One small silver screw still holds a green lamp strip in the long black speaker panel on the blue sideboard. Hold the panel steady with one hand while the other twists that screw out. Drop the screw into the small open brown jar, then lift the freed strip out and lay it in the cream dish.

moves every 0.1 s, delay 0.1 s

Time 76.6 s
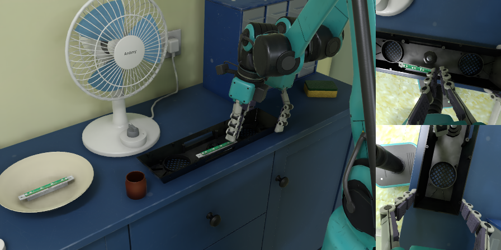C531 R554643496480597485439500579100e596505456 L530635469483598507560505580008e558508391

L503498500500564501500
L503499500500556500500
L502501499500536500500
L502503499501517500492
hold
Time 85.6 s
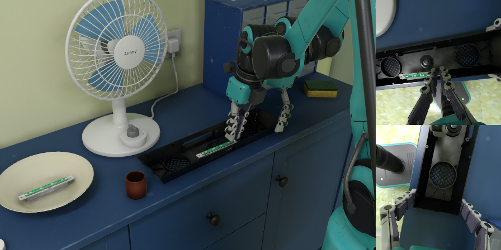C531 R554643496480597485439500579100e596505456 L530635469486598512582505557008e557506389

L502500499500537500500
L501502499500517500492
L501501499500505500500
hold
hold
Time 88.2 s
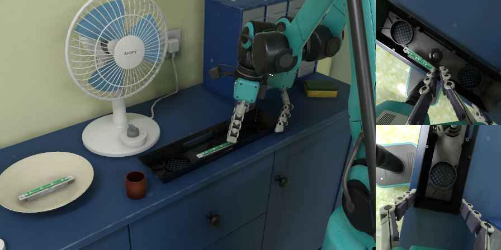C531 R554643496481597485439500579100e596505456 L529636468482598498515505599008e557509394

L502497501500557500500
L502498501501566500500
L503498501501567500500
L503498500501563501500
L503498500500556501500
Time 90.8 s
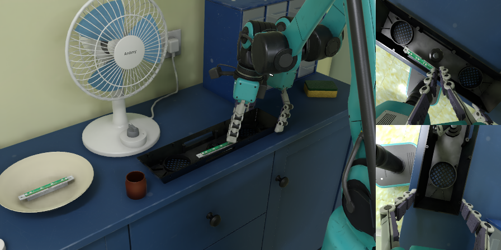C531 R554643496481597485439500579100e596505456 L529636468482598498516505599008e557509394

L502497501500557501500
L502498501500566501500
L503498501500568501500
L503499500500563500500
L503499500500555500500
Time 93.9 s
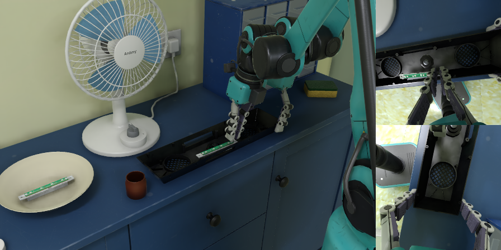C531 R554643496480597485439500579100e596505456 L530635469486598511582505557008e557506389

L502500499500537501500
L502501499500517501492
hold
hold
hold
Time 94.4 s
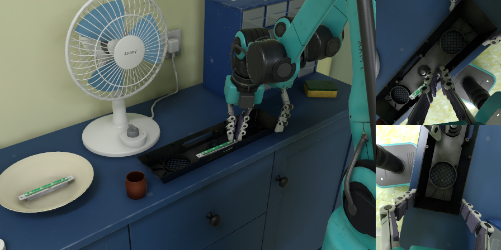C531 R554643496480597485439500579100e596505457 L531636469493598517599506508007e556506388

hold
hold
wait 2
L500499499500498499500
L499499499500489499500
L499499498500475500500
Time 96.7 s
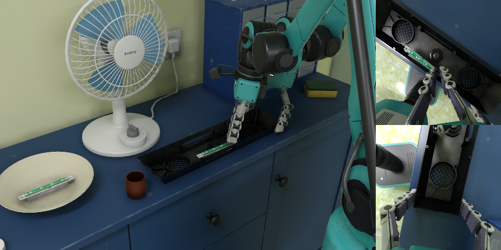C531 R554643496481597485439500579100e596505456 L529636468482598497509505599008e558509394

L501497501500550500500
L502497500500562500500
L503498501500567500500
L503498500500566500500
L503498500500561500500
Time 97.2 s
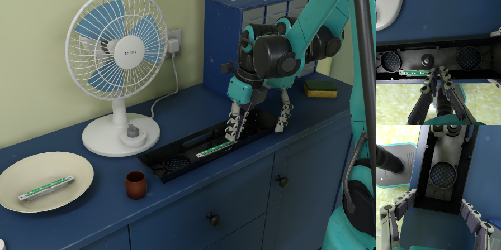C531 R554643496480597485439500579100e596505456 L530635469485598510576505565008e557507390

L503499499501546500500
L502500499501526500500
L501501499500510500492
hold
hold
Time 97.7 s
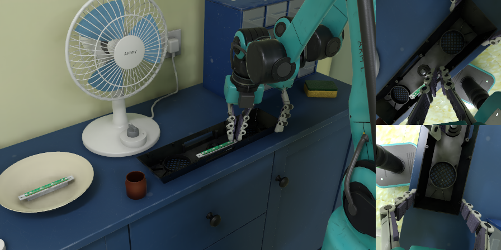C531 R554643496480597485439500579100e596505456 L531636469494598517600505508008e556506388

hold
hold
hold
hold
hold
L500499498501494500500
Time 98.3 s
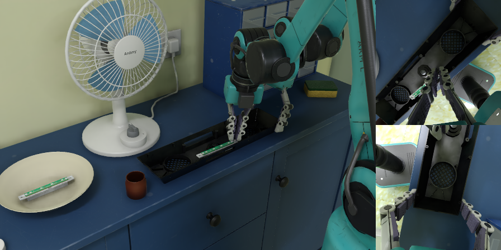C531 R554643496481597485439500579100e596505456 L531636469494598517600505508005e556506388

L500499498501483500500
L499499498500466500500
L498499498500449500500
L497499498500437500500
L497499497500432500500
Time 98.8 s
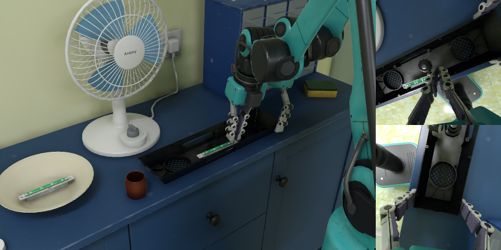C531 R554643496481597485439500579100e596505456 L530636469486598512585505552005e557506389

L498499497500434499500
L498499497501440500500
L499498497501454500510
L500498498501474500503
L501498499501493500500
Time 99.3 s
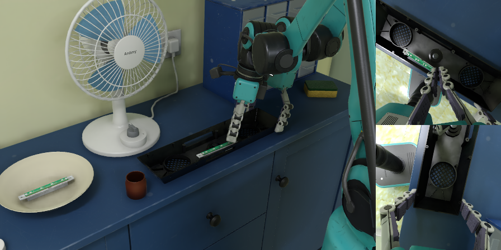C531 R554643496481597485439500579100e596505456 L529636468482598497512505599007e557509394

L501500499500507500500
L501501499500518500500
L501500500500527500500
L501500501500536500500
L501500501500545500500
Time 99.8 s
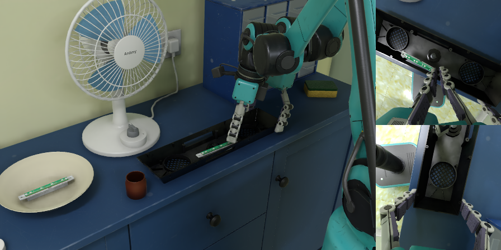C531 R554643496480597485439500579100e596505456 L530636468482598501532505595008e558509393

L501500501501551500500
L502500501501553500500
L502500501500551500500
L502500501500547500500
L502499501501540500500
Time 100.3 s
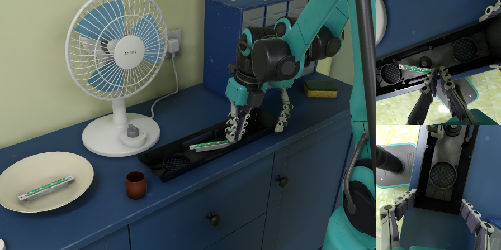C531 R554643496480597485440500580100e596505457 L530636469488598513589505546008e557507390

L502498500501532500500
L501498500501522500492
L501498500
hold
L501498499500501500500
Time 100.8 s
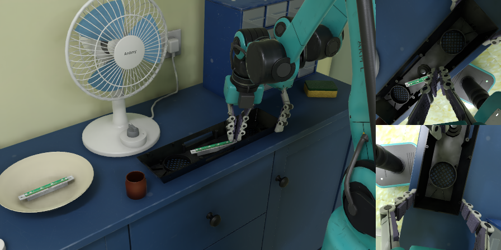C531 R554643496481597485439500579100e596505456 L531636469494598517599505509006e556506388

hold
hold
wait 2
L500498499501494500500
L499498499501483500500
L499498499500466500500
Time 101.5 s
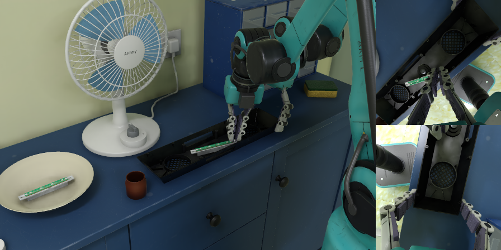C531 R554643496481597485439500579100e596505456 L531636469493598517599505513005e556506388

L498498498500449500500
L498498498500437500500
L497498497501432500500
L498498497501434500500
L498498496501440500500
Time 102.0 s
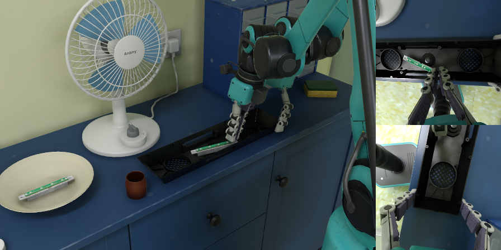C531 R554643496481597485439500579100e596505456 L530636468482598505555505583005e558507391

L499498497500455499510
L500498498500474499503
L500498499500496500500
L501499499501514500500
L501499500501533500500
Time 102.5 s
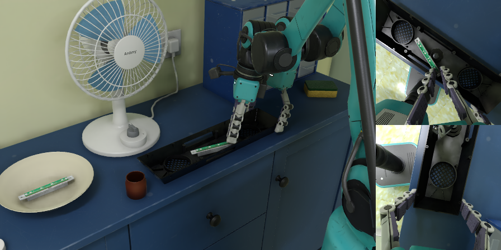C531 R554643496481597485439500579100e596505456 L529636468482598497512505599011e557509394

L502498501501550500500
L502498501500562501500
L503498501500567501500
L503498500500566500500
L503498500500561500500
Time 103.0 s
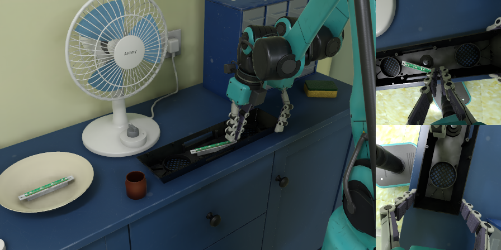C531 R554643496481597485439500579100e596505456 L530636469486598512582505557008e557507390

L503498499500547500492
L502499499501526501500
hold
L501499499500502500500
hold
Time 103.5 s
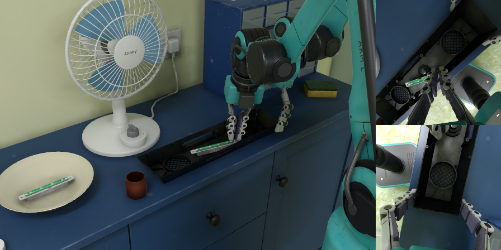C531 R554643496481597485439500579100e596505456 L531636469493598518599505509005e556506388

hold
hold
hold
L500498499500494500500
L499498499500483500500
L499498499500466500500
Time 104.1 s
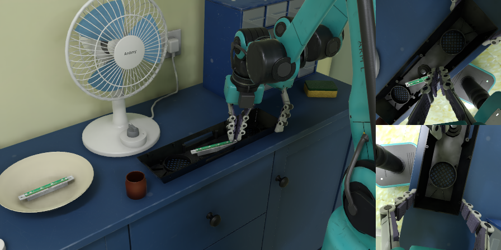C531 R554643496481597485439500579100e596505456 L531636469493598517599505510005e556506388

L498499498500449500500
L498499498501438500500
L497498497501432500500
L498498497501434500500
L498498496500440499500
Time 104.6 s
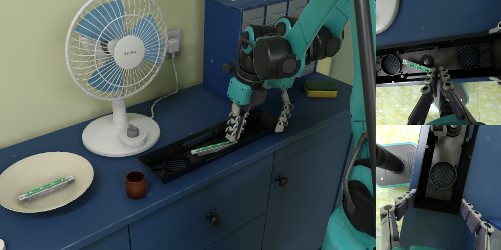C531 R554643496481597485439500579100e596505457 L530636469483598507564505577005e558507391

L499498497501455499500
L500498498501474500500
hold
hold
hold
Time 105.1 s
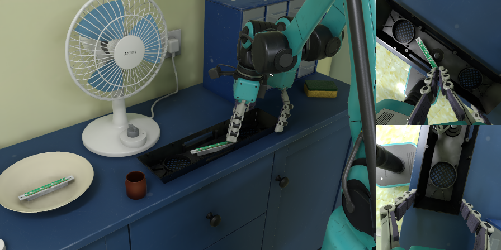C531 R554643496481597485439500579100e596505456 L529636468482598497508505600005e557509394

L500499499500500500510
L500499499500500500503
L500499499500502500500
L501499499500511500500
L501498500500523500500
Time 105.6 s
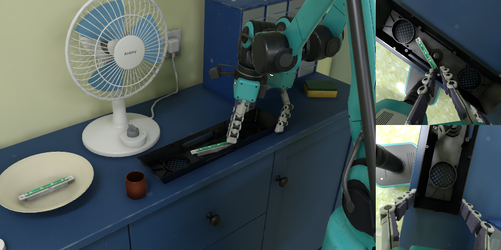C531 R554643496481597485439500579100e596505456 L529636468482598497508505600011e557509394

L502498501500541500500
L502498501500557500500
L503498501500566500500
L503498501501568500500
L503498500501564500500
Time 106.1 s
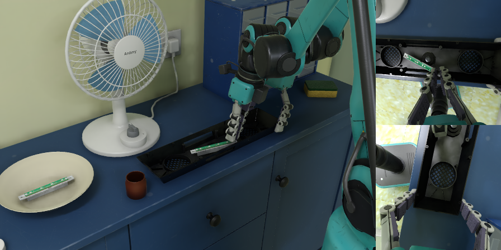C531 R554643496481597485439500579100e596505456 L530636469484598508568505573008e558507391

L503498500500555500492
L502499499500536501500
hold
L501499499500505500500
hold
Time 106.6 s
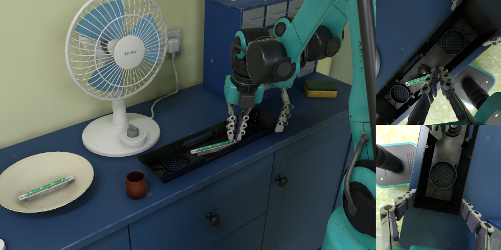C531 R554643496481597485439500579100e596505456 L531636469493598517599505509006e556506388

hold
L500498499500498500500
L500498499500488500500
L499498499500475500500
L498498498501457500500
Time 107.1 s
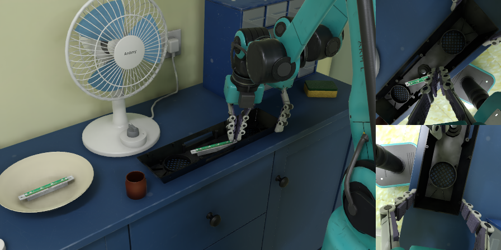C531 R554643496481597485439500579100e596505456 L531636469493598517599505513005e556506388

L498498498501443500500
L498498497500434500500
L498498497500432499500
L498497497501437499500
L499497497501445500500
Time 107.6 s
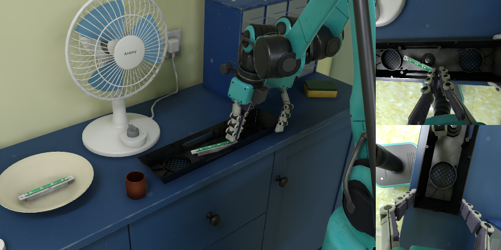C531 R554643496481597485439500579100e596505456 L530636468482598505555506583005e558508391

L499497497500464500500
hold
hold
hold
hold
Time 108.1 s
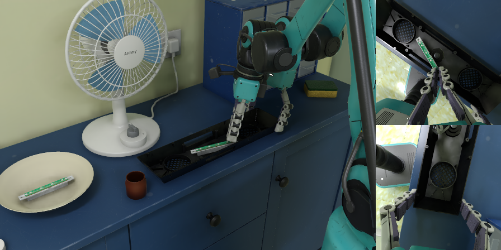C531 R554643496481597485439500579100e596505456 L529635468482598496508505600005e557509394

L501498499501500500510
L501499499501501500503
L501499499500511500500
L501500500500523500500
L501499501500542500500
L502498501500557500500
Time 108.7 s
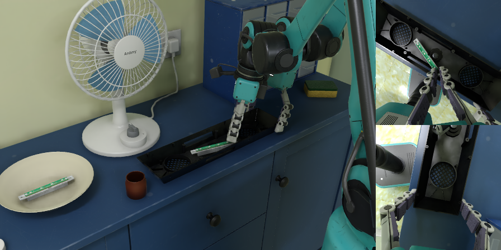C531 R554643496480597485439500579100e596505456 L529636468482598499520505598008e558509393

L502498501500566500500
L503498501501567500500
L503499500501563501500
L503498500501555501492
L502498499500537501500
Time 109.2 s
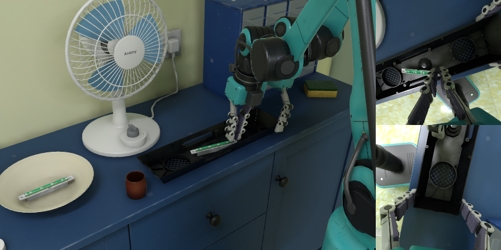C531 R554643496480597485439500579100e596505456 L530636469489598514592505540008e557506389

hold
L501498499500505500500
hold
hold
L500498499500498500500
L500498499500488500500
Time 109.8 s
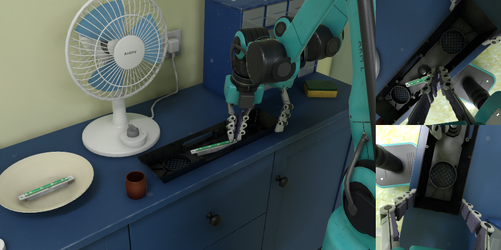C531 R554643496481597485439500579100e596505456 L531636469493598517600505508005e556506388

L499498499500475500500
L499498498500457500500
L498498498500443500500
L498498497500435500500
L497497497501432499500
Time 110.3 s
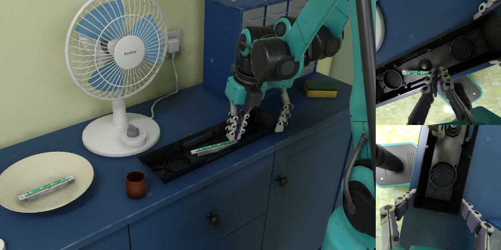C531 R554643496481597485439500579100e596505456 L530636469486598512585505553005e557506389

L498497497501437500500
L499497496501445500500
L500497497500465500500
L500497498500483500500
hold
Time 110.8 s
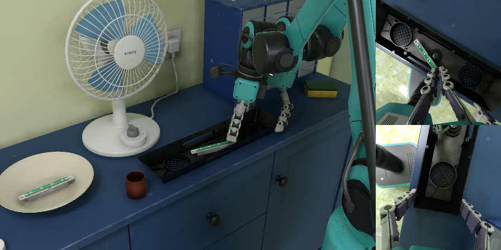C531 R554643496481597485439500579100e596505456 L529635468482598497512505599005e558509394

hold
hold
L501499499501500500510
L501499499501502500503
L501499499500511500500
L501499500500523500500
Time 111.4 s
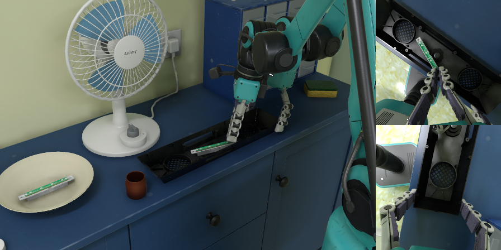C531 R554643496481597485439500579100e596505456 L529636468482598497508505600008e557509394

L501499501500541500500
L502498501500556500500
L502498501500566500500
L503498501500568500500
L503499500501564500500
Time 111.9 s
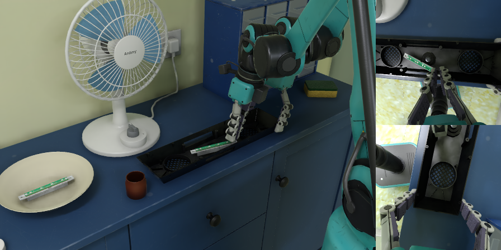C531 R554643496481597485439500579100e596505456 L530636469484598508568505573008e557507391

L503498500501555500492
L502498499501536501500
L501498499500517501500
L501499499500505500500
hold
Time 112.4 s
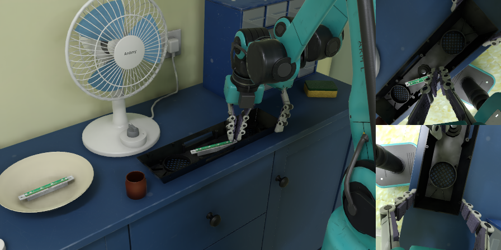C531 R554643496481597485439500579100e596505456 L531636469493598518599505509006e556506388

hold
L500498498500498500500
L500498498500488500500
L499498498500475500500
L499498498500457500500
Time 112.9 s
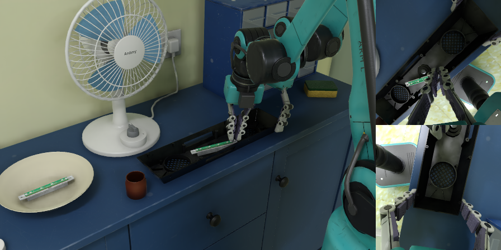C531 R554643496481597485439500579100e596505456 L531636469493598517599505513005e556506388

L498498498500443500500
L498498498500434500500
L497498497500432499500
L498497497500437499500
L499497496501446500500
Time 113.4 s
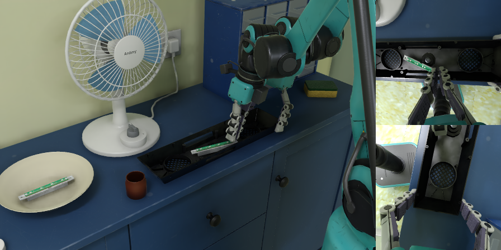C531 R554643496481597485439500579100e596505456 L530636468482598505555505583005e558508391

L499497497501465500500
L500497498501483500500
hold
hold
hold
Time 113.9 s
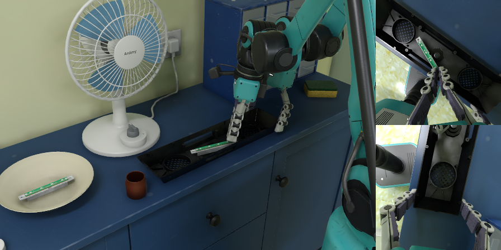C531 R554643496481597485439500579100e596505456 L529635468482598497508505600005e557509394

L501499499500500500510
L501499499500501500503
L501499499500511500500
L501499500500523500500
L501499501500542500500
L502499501500557500500
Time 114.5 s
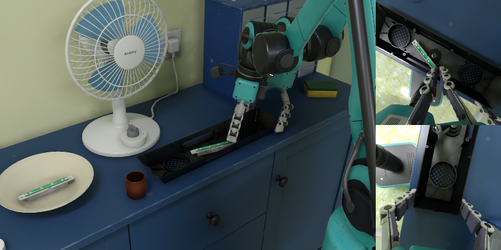C531 R554643496481597485439500579100e596505456 L530636468482598500526505596008e558509393

L502498501501566500500
L503498501501567501500
L503498500501563501500
L503498500500555501492
L502498499500537500500
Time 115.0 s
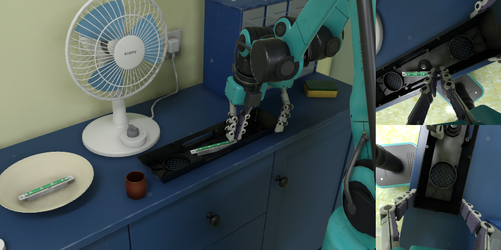C531 R554643496481597485439500579100e596505456 L531636469490598516595505531008e557506389

hold
L501499499500505500500
hold
hold
L500499499500498500500
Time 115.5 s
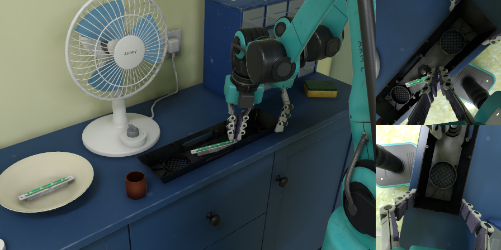C531 R554643496481597485439500579100e596505457 L531636469493598517600505508005e556506388

L500499499500488500500
L499499499500475500500
L498498498500457500500
L498498498500443500500
L498498497501434500500
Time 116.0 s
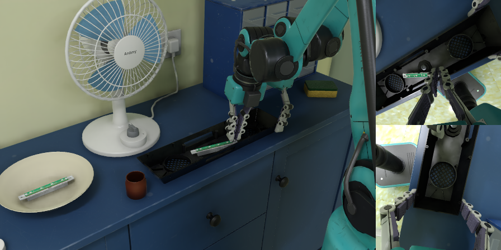C531 R554643496481597485439500579100e596505456 L530636469488598513590505544005e557506389

L498498497501432500500
L498498497501436499500
L498497497501445499500
L499497497500465500500
L500497498500483500500
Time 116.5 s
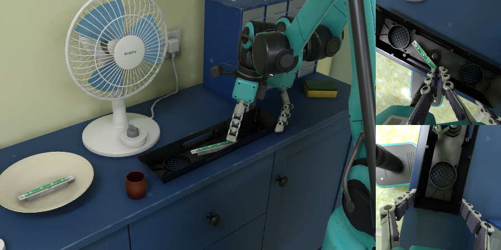C531 R554643496481597485439500579100e596505456 L529635468482598498516505599005e558509393

hold
hold
L501498499
L501498499500500500510
L501499499500500500503
L501499499501502500500
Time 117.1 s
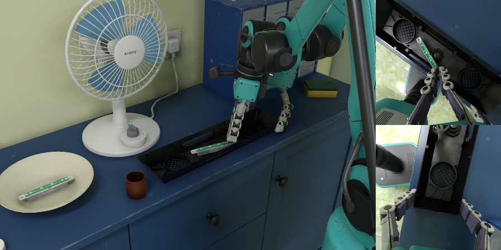C531 R554643496481597485439500579100e596505456 L529635468482598496507505600006e557509394

L500499499501511500500
L500499500500524500500
L501499501500542500500
L502499501500556500500
L503498501500565500500
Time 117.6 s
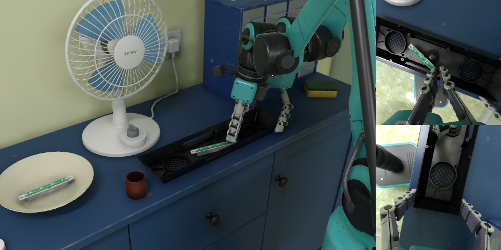C531 R554643496480597485439500579100e596505456 L530636468482598503542505590008e558508393

L503498501500567501500
L503498500501564501500
L503499500501556500492
L502498499500537500500
hold
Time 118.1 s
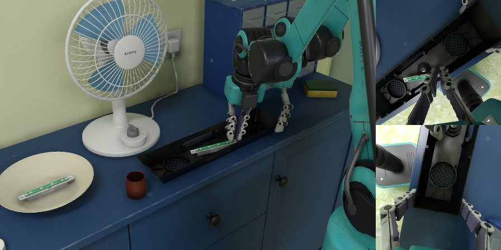C531 R554643496480597485439500579100e596505456 L531636469492598517598505517006e556506388

hold
hold
hold
L500498499500498500500
L500498499500488500500
L499498499500475500500
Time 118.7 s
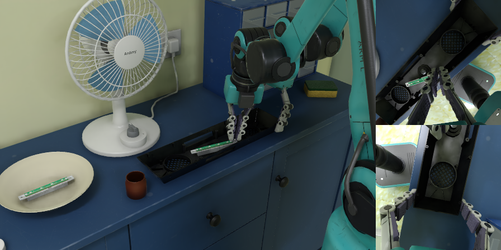C531 R554643496481597485439500579100e596505456 L531636469493598517599505509005e556506388

L499498498500457500500
L498498498500443500500
L498498497500435500500
L497497497501432500500
L498497497501437500500
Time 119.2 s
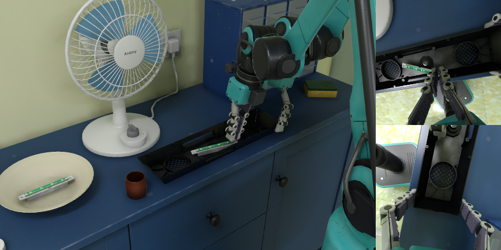C531 R554643496481597485439500579100e596505456 L530636469484598509572505569005e557507390

L499497496501445500500
L500497497500465500500
L500497498500483500500
hold
hold
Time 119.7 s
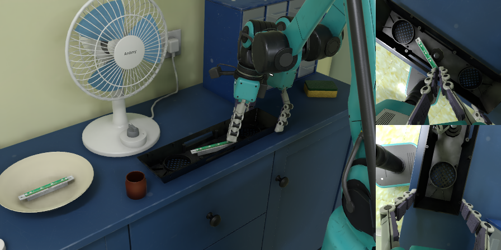C531 R554643496481597485439500579100e596505456 L529635468482598496508505600005e557509394

hold
L501497499
L501496499
L501495499
L501494499
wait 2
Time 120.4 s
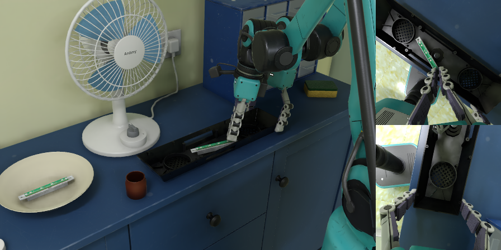C531 R554643496480597484439500579100e596505457 L529635468482598496508505600005e558509394

hold
L500500499501500499510
L500502499501502499503
L500502499500511500500
L501501500500523500500
L502500501500541500500
